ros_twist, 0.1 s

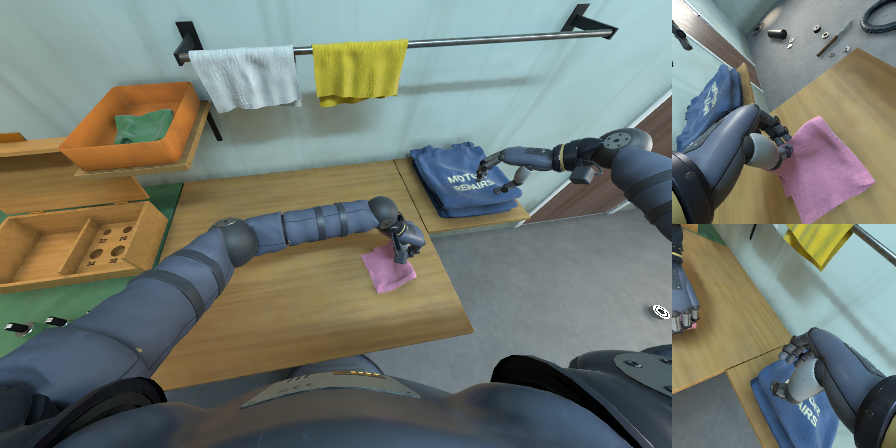R 544 -442 1023, 11 17 -98, 74 65 20, 37, tips 15 21 124, 21 72 125, 4 73 125, -13 73 122, -28 76 109. L 422 -215 866, 0 4 -100, -12 99 4, 2, tips 15 -41 123, 21 -58 125, 4 -57 124, -13 -54 122, -28 -55 109. Base. Head -3 54. Camera 123 -4 1454, 58 -3 -81, -5 -100 0

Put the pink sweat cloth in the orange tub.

right_twist: {linear: {x: 0.000, y: 0.000, z: 0.000}, angular: {x: 0.00, y: 0.00, z: 0.00}}
right_gripper: {position: 0.037}
right_thumb: {thumb_x: 0.000, thumb_y: 0.000, thumb_z: 0.000}
right_index: {index_x: 0.000, index_y: 0.000, index_z: 0.000}
right_middle: {middle_x: 0.000, middle_y: 0.000, middle_z: 0.000}
right_ring: {ring_x: 0.000, ring_y: 0.000, ring_z: 0.000}
right_little: {little_x: 0.000, little_y: 0.000, little_z: 0.000}
left_twist: {linear: {x: -0.011, y: 0.050, z: 0.080}, angular: {x: -0.16, y: 0.01, z: 0.01}}
left_gripper: {position: 0.000}
left_thumb: {thumb_x: 0.000, thumb_y: 0.000, thumb_z: 0.000}
left_index: {index_x: 0.000, index_y: 0.000, index_z: 0.000}
left_middle: {middle_x: 0.000, middle_y: 0.000, middle_z: 0.000}
left_ring: {ring_x: 0.000, ring_y: 0.000, ring_z: 0.000}
left_little: {little_x: 0.000, little_y: 0.000, little_z: 0.000}
cmd_vel: {linear: {x: 0.000, y: 0.000}, angular: {z: 0.00}}
head: {pan: 0.00, tilt: 0.00}
